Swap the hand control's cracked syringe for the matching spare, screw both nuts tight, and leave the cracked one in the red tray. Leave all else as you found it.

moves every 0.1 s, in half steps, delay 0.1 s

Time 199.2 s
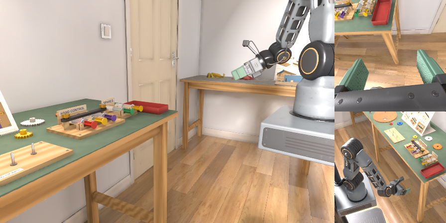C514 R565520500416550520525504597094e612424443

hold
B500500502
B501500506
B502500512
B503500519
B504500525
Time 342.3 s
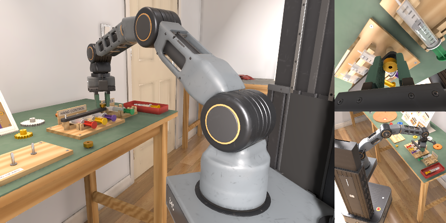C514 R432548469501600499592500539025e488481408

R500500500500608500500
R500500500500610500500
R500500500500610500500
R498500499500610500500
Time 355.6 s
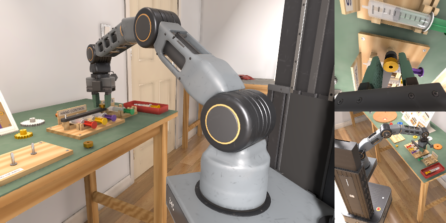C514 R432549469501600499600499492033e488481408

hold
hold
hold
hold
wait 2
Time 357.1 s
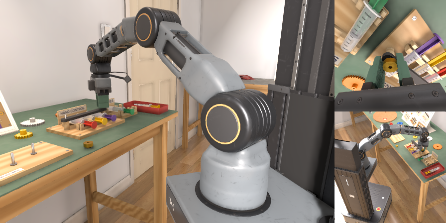C514 R433549469501600499536499407026e488481408

R498500501502610501500
R498500501502608501500
R498500501502610501500
R498500501502610501500
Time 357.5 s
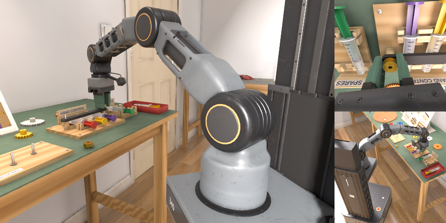C514 R432549468501600499449500414026e488481408

R498500501502610501500
R499500502502608501500
R499500502500608500500
R499500502500608500500
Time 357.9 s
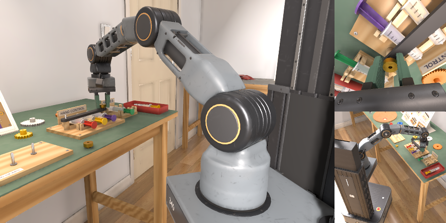C514 R432549468501600499405500469026e488481408

R499500502500608500500
R499500502500610500500
R499500502500608500500
R499500502500608500500
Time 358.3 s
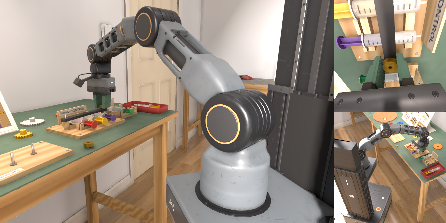C514 R432549468500600499412501547026e488481408

R499500502501610498500
R499500502501610498500
R499500502500610500500
R501500502500608500500
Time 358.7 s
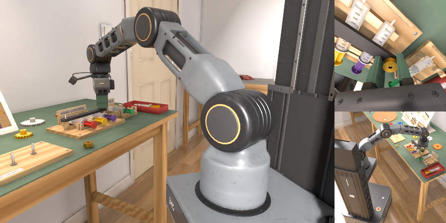C514 R432549468501600499482501598026e488481408

R502500501500610500500
R502500501500602500510
R502500501500564500508
hold
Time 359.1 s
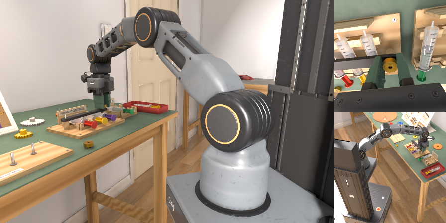C514 R432549469501600499548500588026e488481408

hold
hold
R500498500
R498498499500500500500
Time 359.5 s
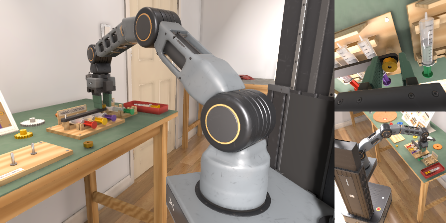C514 R432549469501600499557500582034e488481408

hold
hold
hold
R500500500500454500500
R500500500500406500500
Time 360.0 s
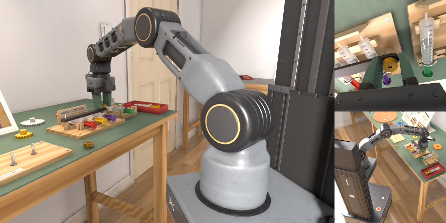C514 R432549469501600499557500582034e488481408

R500500500500388500500
R500500500500388500500
R500500500500386500500
R500500500500386500500
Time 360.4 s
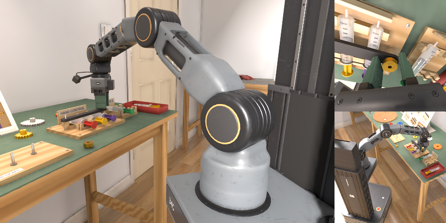C514 R432549469501600499476501597034e488481408

R500500500500386500500
R500500500500388500500
R500500500500386500500
R500500500500388500500
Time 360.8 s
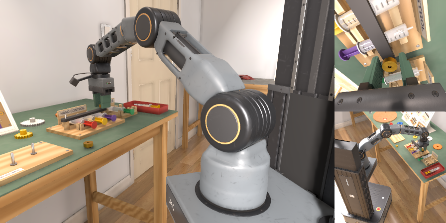C514 R432549469501600500417501555034e488481408

R500500500500386500500
R500500500498386499500
R500500500498386499500
R500500500500386500500
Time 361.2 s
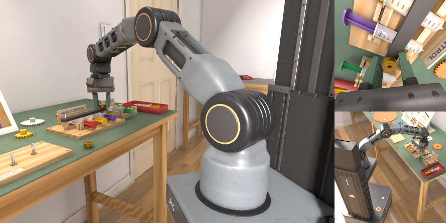C514 R432549469501600499403500476034e488481408

R500500500500386500500
R500500500500386500500
R500500500500388500500
R501498498500388500500
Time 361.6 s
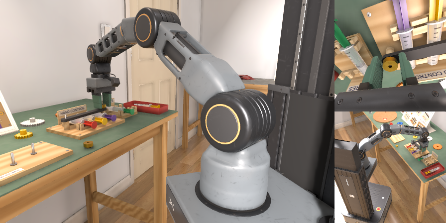C514 R432549469501600499454500411034e488482408

R500498500500386500500
R500500500500396500500
R500500500500436500500
R500500500500476500500
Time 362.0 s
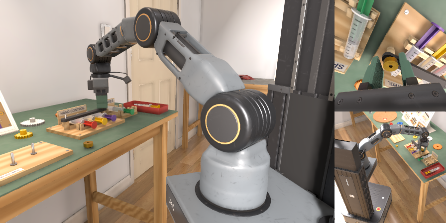C514 R432549469501600499533499405034e488481408

hold
R500500500500500500483
hold
hold
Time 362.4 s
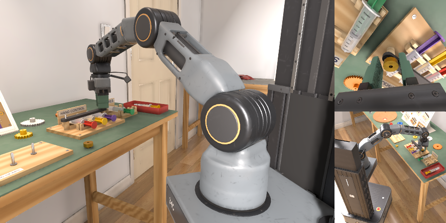C514 R432549469501600499543499410034e488481408

hold
hold
hold
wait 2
R499500502502544501500
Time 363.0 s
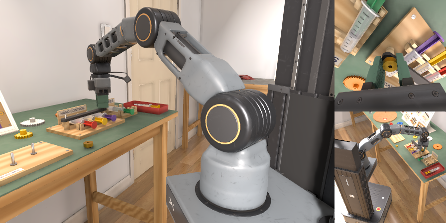C514 R432549468501600499543499410026e488481408

R499500502502586501500
R499500502502604501500
R499500502502604501500
R500500500502606501500
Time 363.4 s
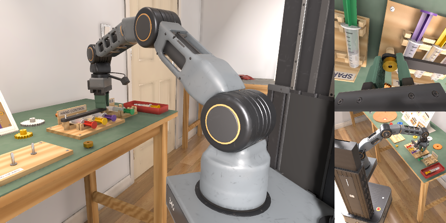C514 R432549469501600499474499403026e488481408

R500500500500604500500
R500500500500604500500
R500500500500604500500
R500500500500604500500
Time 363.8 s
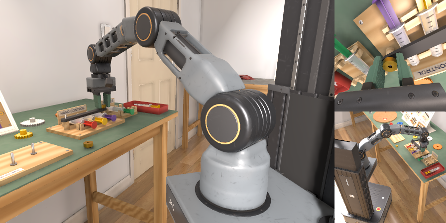C514 R432549469500600499420500440026e488481408

R500500500500604500500
R500500500500604500500
R500500500500606500500
R500500500500604500500
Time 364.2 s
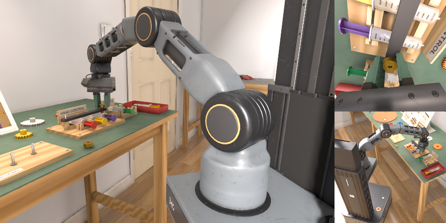C514 R432549469500600499401500513026e488481408

R500500500500606500500
R500500500500604500500
R500500500500600500500
R500500500500588500500
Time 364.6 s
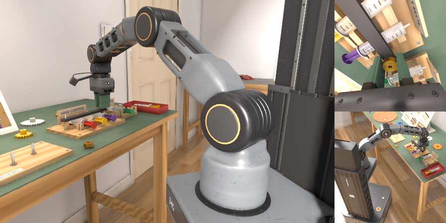C514 R432549469500600500438501579026e488481408

R500500500500572500500
R499500502500562500500
R499500502500558500500
R498500501500536500500
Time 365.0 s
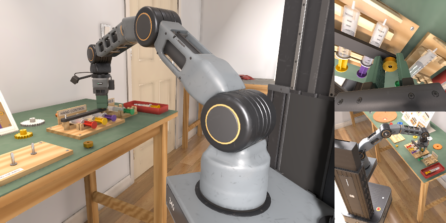C514 R432549469501600500486501599026e488481408

R498500501500514500500
hold
hold
R499500502500502500516
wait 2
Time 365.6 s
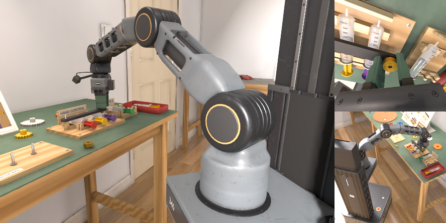C514 R432549469501600499496501600026e488481408

hold
hold
hold
hold
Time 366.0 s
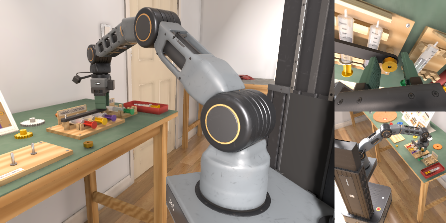C514 R432549469501600499497501600042e488481408

hold
R501480498500496500500
R500464494500486500500
R503460474500456500500
R505474450500426500500
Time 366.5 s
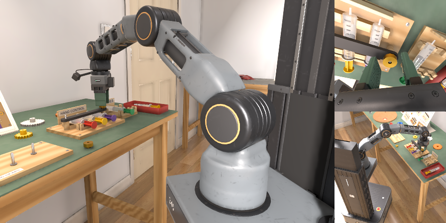C514 R432545468501600499493501600042e489480407

R509488424500406500500
R510500404500396500500
R512506396498394499500
R512508396498394499500
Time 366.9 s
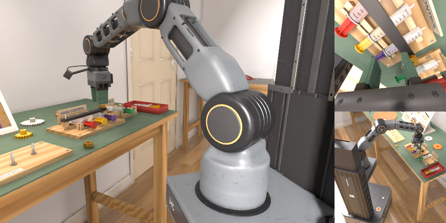C514 R434542453501600500433500575042e493469397

R512508398500394500500
R512508398500394500500
R512508396498392499500
R512508396498392499500
